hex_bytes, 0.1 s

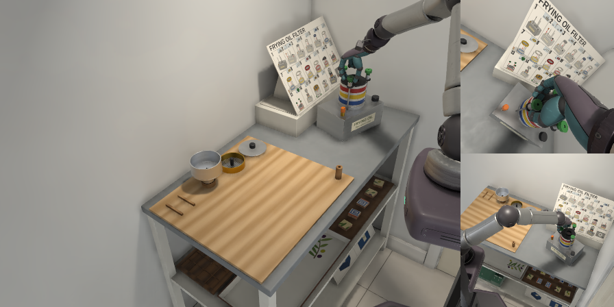R 399 661 1343, 2 100 -1, -62 2 78, 31, tips 15 24 124, 24 70 125, 6 70 125, -10 40 66, -21 39 59. Base. Camera 1769, -5 59 81, 100 8 0

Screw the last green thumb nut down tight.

7FE7FC80580C7EF577ADC800800800800800800800800800800800800800800800800800800
